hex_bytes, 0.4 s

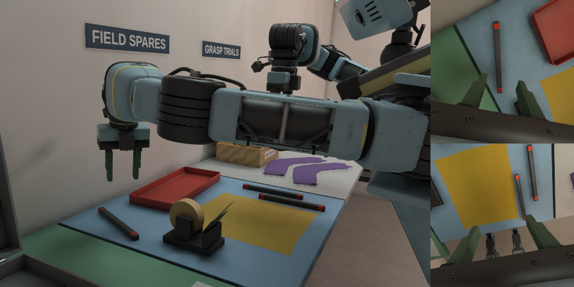R 178 132 959, 0 100 0, 48 0 88, 77. L -210 262 820, -7 99 12, 91 1 42, 50. Base. Camera 1199, 1 21 98, 100 -4 0

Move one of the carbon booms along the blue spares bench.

911A8BB8A80480380094D88477AA8A83785C506962800800800
